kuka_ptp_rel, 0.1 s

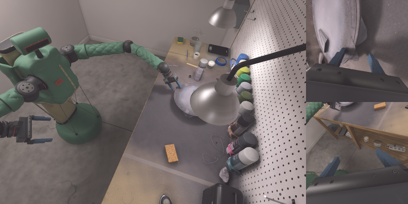R joints 58 103 -27 121 -52 64 -11, 544 -485 258, 55 54 -63, 64 -76 -9, 110. L joints 92 34 -82 72 -112 64 -57, 1091 224 52, 65 -9 -76, -75 11 -66, 68. Torso joints 457. Camera 1128 -676 985, -15 59 -80, 95 31 5

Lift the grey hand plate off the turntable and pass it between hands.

R: PTP_REL {A1 -0.03, A2 -0.05, A3 0.06, A4 0.00, A5 -0.05, A6 0.03, A7 0.06}
L: PTP_REL {A1 0.20, A2 -1.09, A3 -0.34, A4 0.58, A5 -1.30, A6 1.18, A7 3.32}
L: GRIP(67.5)
